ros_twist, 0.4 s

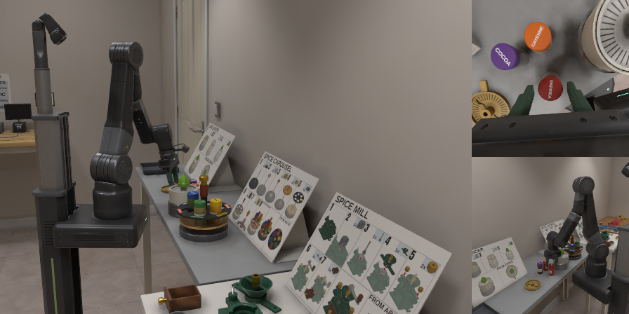R 268 233 85, 20 -5 -98, -22 -98 0, 56. Camera 474 -1651 641, 3 97 -22, 100 -3 2

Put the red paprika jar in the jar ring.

twist: {linear: {x: -0.001, y: 0.000, z: -0.017}, angular: {x: 0.00, y: 0.00, z: 0.00}}
gripper: {position: 0.056}
